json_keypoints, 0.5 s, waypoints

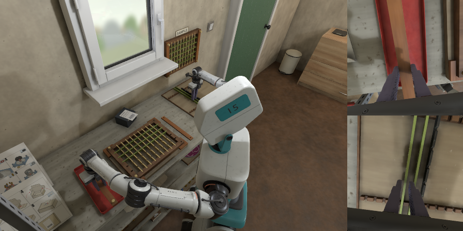R 299 -731 54, 0 0 -100, -50 -87 0, 18. L 620 208 111, 0 0 -100, -50 -87 0, 29. Base. Camera 136 623 1147, 17 -70 -69, -96 -26 2
{"right": {"points": [299.0, -731.0, 174.3, 309.0, -714.4, 54.3, 290.0, -747.6, 54.2]}, "left": {"points": [620.1, 208.0, 231.1, 608.2, 187.1, 111.0, 632.6, 229.8, 111.2]}, "base": [0.0, 0.0, 0.000]}

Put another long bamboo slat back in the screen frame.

{"right": {"points": [299.5, -731.1, 147.6, 309.4, -714.4, 27.7, 290.4, -747.6, 27.6]}, "left": {"points": [620.1, 207.9, 231.4, 615.4, 199.5, 111.3, 625.5, 217.1, 111.4]}, "base": [-0.2, 0.1, 0.000]}
